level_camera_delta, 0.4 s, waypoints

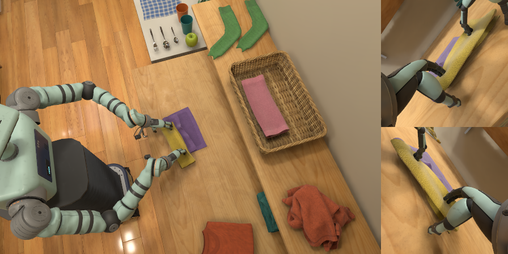R -113 1307 370, 11 99 9, 75 -14 64, 70, tips 13 -2 104, 18 81 104, 4 80 104. L -189 1306 521, 14 99 2, -98 14 -15, 70, tips 13 2 104, 18 -81 105, 3 -81 105. Base. Camera 2130, -3 93 38, 100 4 0

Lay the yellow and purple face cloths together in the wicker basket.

R490502496500500500499t500501500i500499501m500500500 L494504498500500501499t500500500i500503501m500500500 B501500500
